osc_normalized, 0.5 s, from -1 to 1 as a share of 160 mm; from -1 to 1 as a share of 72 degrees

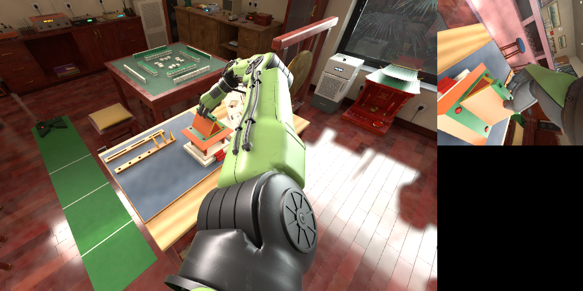R 355 -686 235, 41 -21 -88, 45 89 -1, 14, tips 16 31 125, 24 60 126, 6 60 125, -10 43 56. Base. Head -70 46. Camera 78 -76 729, 24 -65 -72, -94 -34 0

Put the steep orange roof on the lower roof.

[-0.001, 0.000, -0.005, 0.000, 0.000, 0.000, 0.50, -0.010, -0.113, 0.022, 0.009, 0.079, 0.013, 0.003, 0.078, 0.018, 0.000, 0.000, 0.000, 0.000, 0.000, 0.000, 0.000, 0.000]
